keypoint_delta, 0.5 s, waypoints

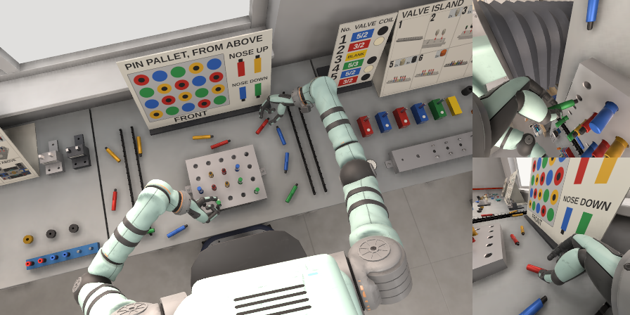R 102 1050 411, -42 70 -57, -80 1 60, 13, tips 12 21 104, 12 58 105, 5 36 62. L -56 1003 127, 62 60 50, -47 -22 85, 3, tips 13 -28 104, 13 -49 106, 5 -37 57. Base. Camera 1088, 0 97 26, 100 0 0

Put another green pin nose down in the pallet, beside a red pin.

R497508500506500498498500502i500500500m500500499 L500502498502501496498499504t500496499i500505499m500501499 B501500500
